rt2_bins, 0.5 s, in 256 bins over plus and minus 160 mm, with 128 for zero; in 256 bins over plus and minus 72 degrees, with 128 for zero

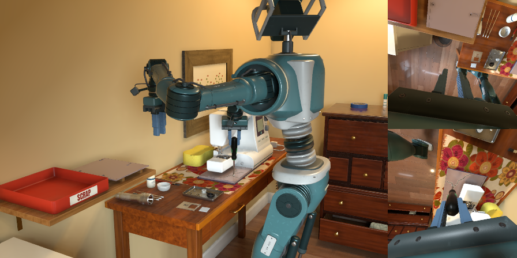R 308 -173 954, 12 -24 -96, 90 43 0, 25. L 356 329 1098, 0 0 -100, -1 -100 0, 23. Base. Camera -393 1389 1382, 49 -85 -21, -87 -50 -2

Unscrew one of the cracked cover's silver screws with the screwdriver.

0 128 129 132 128 128 128 254 128 128 128 128 128 128 201 128 128 128
